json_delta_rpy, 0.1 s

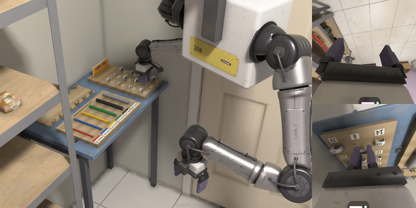R -100 -571 864, -1 -1 -100, 94 34 -1, 17. L 274 111 932, 0 0 -100, 0 100 0, 94. Base. Camera 1010 742 1903, -55 -61 -57, -75 66 2

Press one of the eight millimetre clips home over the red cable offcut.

{"right": {"position": {"x": 22.1, "y": 6.9, "z": 0.4}, "grip": 0.00}}
